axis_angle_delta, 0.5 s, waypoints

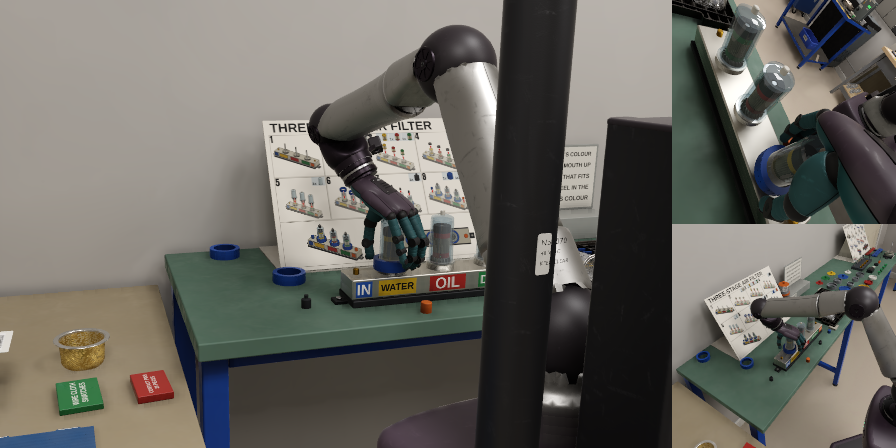R 533 -64 72, 0 0 -100, -83 -55 0, 69, tips 16 4 124, 22 88 125, 4 88 125, -12 86 121, -28 88 109. Base. Camera -508 519 409, 88 -41 -23, -41 -91 2

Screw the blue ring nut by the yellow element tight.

position: 0.3 0.4 0.1; rotation: 0.00 0.00 1.00 68.1; gripper: 6.4; thumb: 0.0 0.4 0.0; index: 0.0 -0.1 0.0; middle: 0.0 -0.2 0.0; ring: 0.0 0.1 0.0; little: 0.0 0.0 0.0
base: 0.0 -0.1 0.0
